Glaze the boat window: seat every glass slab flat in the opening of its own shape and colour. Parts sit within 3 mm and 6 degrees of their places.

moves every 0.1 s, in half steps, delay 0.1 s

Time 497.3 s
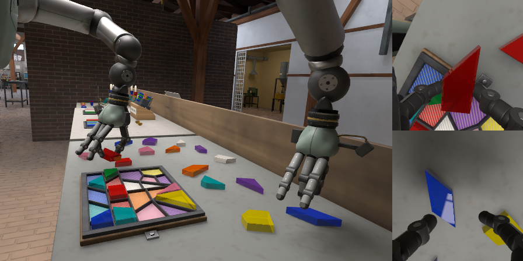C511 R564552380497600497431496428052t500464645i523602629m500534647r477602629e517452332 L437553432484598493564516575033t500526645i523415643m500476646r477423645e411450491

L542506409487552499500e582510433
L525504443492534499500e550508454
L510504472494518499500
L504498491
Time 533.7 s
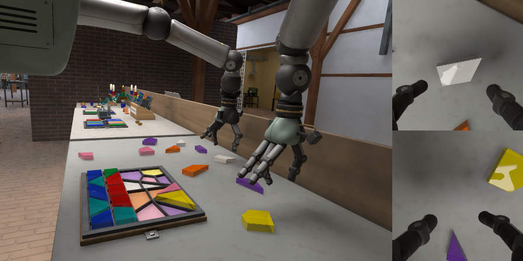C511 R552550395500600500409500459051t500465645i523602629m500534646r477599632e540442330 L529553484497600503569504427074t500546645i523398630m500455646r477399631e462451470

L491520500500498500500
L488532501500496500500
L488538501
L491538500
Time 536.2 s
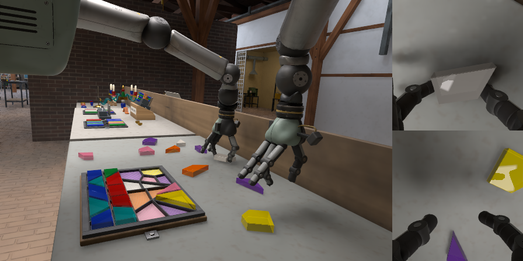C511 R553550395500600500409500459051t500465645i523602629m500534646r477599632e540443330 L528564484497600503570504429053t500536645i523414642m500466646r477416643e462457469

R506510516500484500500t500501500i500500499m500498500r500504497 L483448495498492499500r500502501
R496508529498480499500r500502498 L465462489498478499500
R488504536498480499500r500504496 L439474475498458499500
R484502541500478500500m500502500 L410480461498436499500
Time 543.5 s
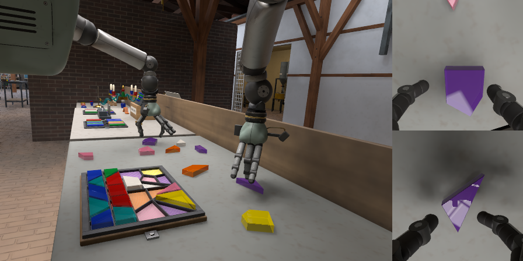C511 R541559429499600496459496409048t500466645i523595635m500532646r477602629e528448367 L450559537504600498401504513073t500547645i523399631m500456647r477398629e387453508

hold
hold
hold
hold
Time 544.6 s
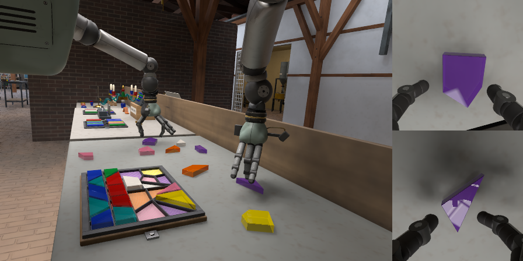C511 R541559428499600496459496409048t500466645i523595635m500532646r477602629e528448367 L450560540504600499400504508073t500547645i523399631m500456647r477398629e388454508

L495524498t500498500i500498498m500502500
L497518497500498500500t500495500m500505500
L500510496t500491500m500509500
L500502496500500500500t500489500i500498498m500511500
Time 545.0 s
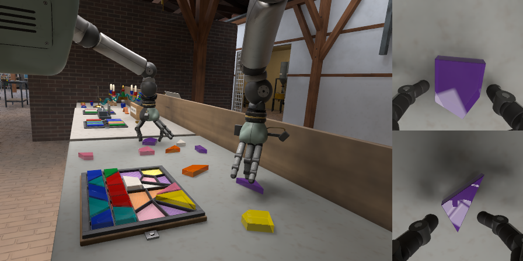C511 R541559428499600496459496409048t500466645i523595635m500532646r477602629e528448367 L448565540504600500400504505070t500545645i523399631m500458647r477398629e388456508

L499498497t500498500m500503500
Lt500494500i500500499m500509499r500502502
Lt500491499i500503502m500514497r500506505
Lt500489498i500506504m500517496
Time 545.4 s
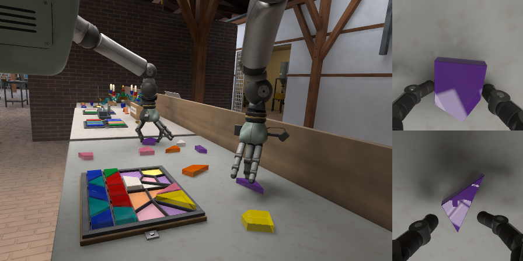C511 R541559428499600496459496409048t500466645i523595635m500532646r477602629e528448367 L448566540504600500400504505057t500539645i523400632m500465647r477398629e389456508

Lt500487498i500505504m500517496r500506505
L499494497i500504503r500506505
L499482497r500506505
L500468496i500501501r500507505
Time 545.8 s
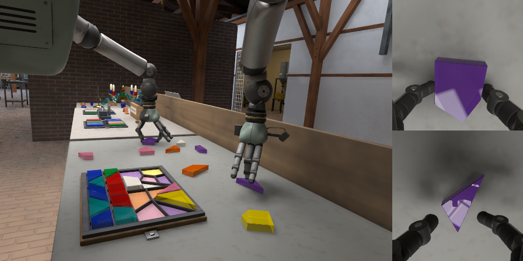C511 R541559428499600496459496409048t500466645i523595635m500532646r477602629e528448367 L448566540504600500400504505053t500537645i523409639m500466646r477404635e389456508

L501450494
L500440491500504500500
L501446477500514500500r500503502
L502464455501528503500
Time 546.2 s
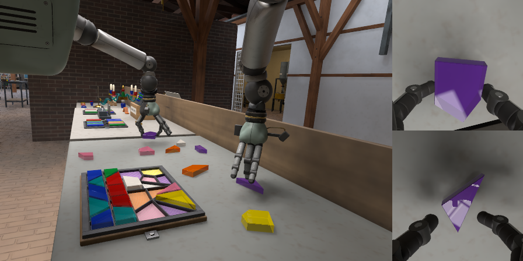C511 R541559428499600496459496409048t500466645i523595635m500532646r477602629e528448367 L449557540504600500400504506053t500537645i523411640m500466646r477411640e385453508

L502476425500550504500
Re498504505 L506482396500568504500e500486500
L507488379499580506500e507486503
L509492371498586505500e519494502
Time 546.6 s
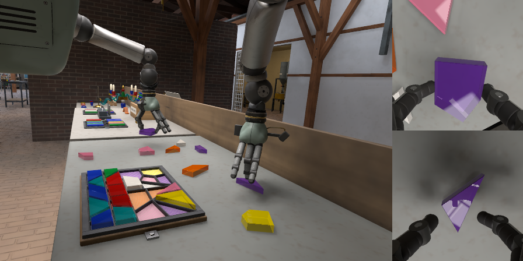C511 R541559429498600496459496409048t500466645i523595635m500532646r477602629e528448367 L449551525501600499409501541053t500537645i523411640m500466646r477413641e382450508

L507496370496586505500e528496501
L508498372496586505500e543494501
L507498370494586504500e555494500
L508496368493586506500
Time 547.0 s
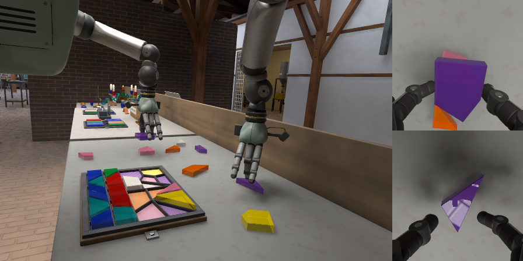C511 R541559428499600496459496409048t500466645i523595635m500532646r477602629e528448367 L451551497496600498453500588053t500537645i523411640m500466646r477413641e387448508

L507498370491586505500
L507500370489586504500
L507502370490586502500
L507504370488586501500e609506476
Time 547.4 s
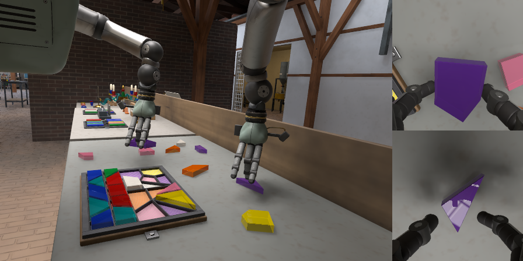C511 R541559428498600496459496409048t500466645i523595635m500532646r477602629e528448367 L453551469490599496517505598053t500537645i523411640m500466646r477413641e403448507

L507508370486586503500e613508466
L506510376486582503500e615516456
L503510392488570501500e597514453
Re495496507 L505504413489556500500e578512456
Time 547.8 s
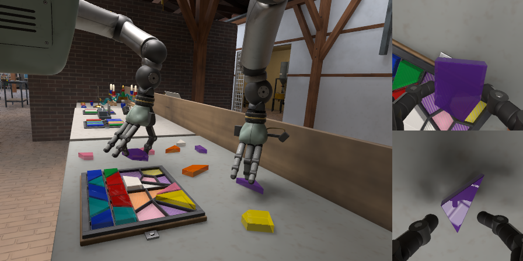C511 R541559428498600496459496409048t500466645i523595635m500532646r477602629e528449367 L454553441485599495573514567053t500537645i523411640m500466646r477413641e428451499

L501502444493536501500
L500500474496518500500
L500500491
L499498497
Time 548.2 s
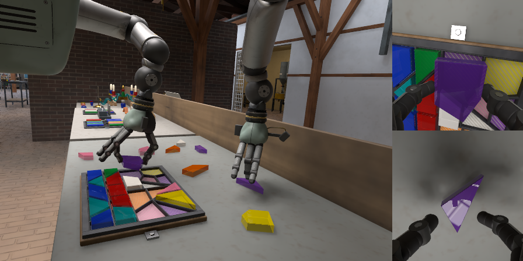C511 R541559428498600496459496409048t500466645i523595635m500532646r477602629e528447367 L455554428483598495590518541053t500537645i523411640m500466646r477413641e440453492

hold
hold
hold
hold
L498498499
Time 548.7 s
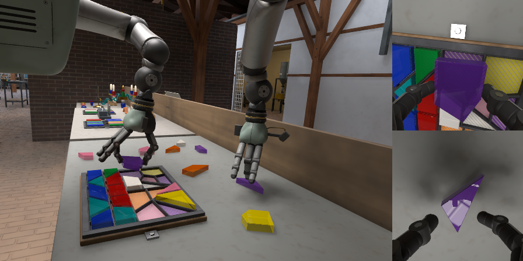C511 R541559428499600496459496409048t500466645i523595635m500532646r477602629e528448367 L455554428483598494590518541053t500537645i523411640m500466646r477413641e440453492

hold
hold
L498498499
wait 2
R496508498500502500500 L497508497
R496520498 L495516496
R496528498500502500500 L497520497501500498500
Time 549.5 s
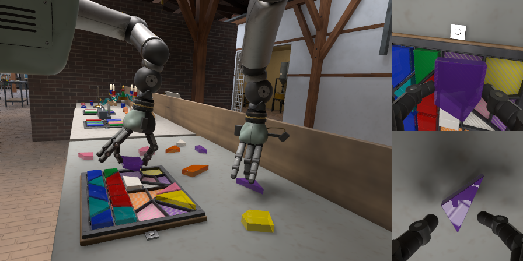C511 R541559428498600496459496409048t500466645i523595635m500532646r477602629e528448367 L455555428483598494590518541053t500537645i523411640m500466646r477413641e440454493

R498528499t500501500i500507494m500499500 L499520497
R499520497t500505500m500495500 L499518497
R499510497t500508500m500492500 L499512497t500491499i500501500m500513498
Rt500511500m500489500 L499508497t500497500i500501500m500504500
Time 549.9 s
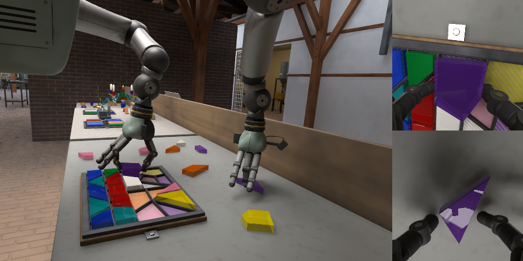C511 R541565429498600496458496409047t500467645i523598633m500531646r477602629e527452369 L454560428484599494590517541053t500537645i523411640m500466646r477413641e440457492

Rt500502500m500497500r500500501 Lt500501500i500499500m500499500
Rt500505499i500501499m500492498r500497503 L498500499i500499500
Rt500508498i500497503m500487496r500494505 Lt500501500i500499500
Ri500494505r500494505 L496498498t500501500m500499500
